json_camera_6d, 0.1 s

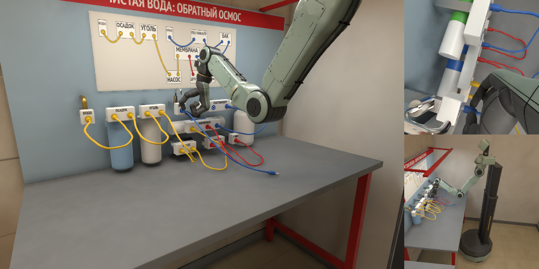R -80 -95 1040, -79 60 13, 58 67 47, 3, tips 21 40 129, 24 70 131, 8 54 76, -14 51 68. Base. Camera 396, -1 -97 -24
{"arm": {"position": [-0.080, -0.095, 1.040], "rotation": [-0.190, -0.445, 0.875, 0.584, 0.665, 0.465], "gripper": 0.003, "thumb": [0.021, 0.040, 0.129], "index": [0.024, 0.070, 0.131], "middle": [0.008, 0.054, 0.076], "ring": [-0.014, 0.051, 0.068]}, "base": [0.000, 0.000, 0.000]}

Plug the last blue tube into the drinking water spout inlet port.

{"arm": {"position": [-0.079, -0.089, 1.032], "rotation": [-0.191, -0.444, 0.876, 0.585, 0.665, 0.465], "gripper": 0.008, "thumb": [0.021, 0.036, 0.128], "index": [0.024, 0.075, 0.131], "middle": [0.008, 0.053, 0.079], "ring": [-0.014, 0.050, 0.070]}, "base": [0.000, 0.000, 0.000]}
